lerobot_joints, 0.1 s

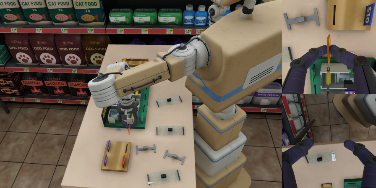R joints 102 25 -111 117 -70 3 46, 325 -189 177, 0 0 -100, -70 71 0, 54, tips 0 -36 146, 0 35 146. L joints 85 88 -112 132 -79 -17 9, 145 472 110, -14 10 -99, 56 83 0, 0, tips 0 7 145, 0 -7 146. Torso joints 637. Base. Camera -502 733 1051, 61 -32 -72, -52 -85 -6
{"right_j1.pos": 102.3, "right_j2.pos": 24.7, "right_j3.pos": -111.4, "right_j4.pos": 117.1, "right_j5.pos": -70.4, "right_j6.pos": 2.7, "right_j7.pos": 45.9, "right_grip.pos": 43, "right_thumb_x.pos": 0.0, "right_thumb_y.pos": -35.6, "right_thumb_z.pos": 145.8, "right_index_x.pos": 0.0, "right_index_y.pos": 34.9, "right_index_z.pos": 146.4, "left_j1.pos": 84.5, "left_j2.pos": 88.3, "left_j3.pos": -112.2, "left_j4.pos": 131.6, "left_j5.pos": -78.7, "left_j6.pos": -17.3, "left_j7.pos": 9.0, "left_grip.pos": 0, "left_thumb_x.pos": 0.0, "left_thumb_y.pos": 7.1, "left_thumb_z.pos": 145.3, "left_index_x.pos": 0.0, "left_index_y.pos": -7.3, "left_index_z.pos": 146.2, "t1.pos": 636.8, "forward.pos": 0.0, "left.pos": 0.0, "turn_left.pos": 0.0}

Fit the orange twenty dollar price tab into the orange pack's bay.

{"right_j1.pos": 102.3, "right_j2.pos": 24.7, "right_j3.pos": -111.4, "right_j4.pos": 117.3, "right_j5.pos": -70.4, "right_j6.pos": 2.6, "right_j7.pos": 46.1, "right_grip.pos": 43, "right_thumb_x.pos": 0.0, "right_thumb_y.pos": -35.1, "right_thumb_z.pos": 145.8, "right_index_x.pos": 0.0, "right_index_y.pos": 35.7, "right_index_z.pos": 146.4, "left_j1.pos": 88.8, "left_j2.pos": 74.3, "left_j3.pos": -109.9, "left_j4.pos": 132.2, "left_j5.pos": -83.3, "left_j6.pos": -9.7, "left_j7.pos": 27.7, "left_grip.pos": 0, "left_thumb_x.pos": 0.0, "left_thumb_y.pos": -7.4, "left_thumb_z.pos": 137.6, "left_index_x.pos": 0.0, "left_index_y.pos": 14.6, "left_index_z.pos": 134.3, "t1.pos": 637.0, "forward.pos": 0.0, "left.pos": 0.0, "turn_left.pos": 0.0}
